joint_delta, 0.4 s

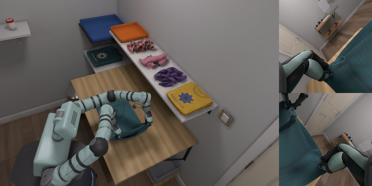R joints 145 20 -94 91 -118 126 -81, 438 69 198, -1 0 -100, 64 -77 0, 0, tips 13 28 105, 18 41 105, 3 38 105. L joints 90 53 -38 74 126 -101 5, 642 156 199, 0 0 -100, -41 91 0, 0, tips 12 -27 104, 18 -38 104, 3 -39 106. Torso joints 130. Base. Camera 459 -624 1330, 9 69 -72, 100 -6 7

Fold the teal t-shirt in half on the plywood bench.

R502497500498501502500501t503530485i497481489m501490494 L498503501505501500501500t504470487i496518490m502511494 B480544500
